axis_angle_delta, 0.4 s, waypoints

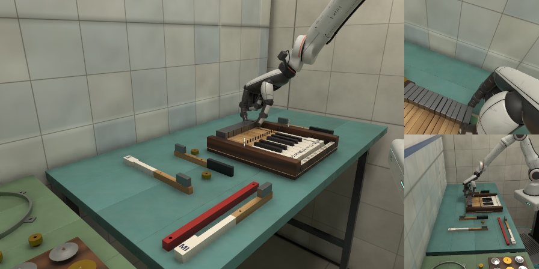R 593 -224 75, 9 33 -94, 94 -35 -3, 21, tips 21 36 177, 22 93 178, 9 63 93, -14 60 83, -31 59 75. Base. Camera 346 758 350, 39 -86 -31, -91 -41 -1

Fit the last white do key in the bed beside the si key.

position: 0.0 0.0 0.0; rotation: 0.61 0.75 -0.26 0.1; gripper: 2.0; thumb: 0.0 -0.1 0.0; index: 0.0 0.1 0.0; middle: 0.0 0.0 0.0; ring: 0.0 0.0 0.0; little: 0.0 0.0 0.0
base: 0.0 0.0 0.0
